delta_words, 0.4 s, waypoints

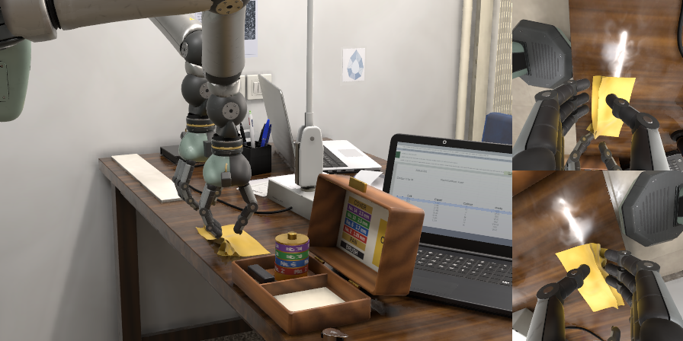R -57 472 1450, -1 100 0, -100 -1 -9, 22, tips 0 -21 145, 23 19 146, 0 19 147, -23 19 147. L -116 454 1581, 0 100 0, 92 0 38, 24, tips 0 22 145, 23 -20 147, 0 -20 146, -23 -20 147. Base. Camera 529, 0 24 97, 100 0 0

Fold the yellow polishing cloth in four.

R right 1 down 3 near 13 ccw 15 open 1t500500500i500500499m500500500r500500500 L right 3 down 21 near 15 tipleft 1 open 1t500500500i500500500m500500500r500500500 B500500500
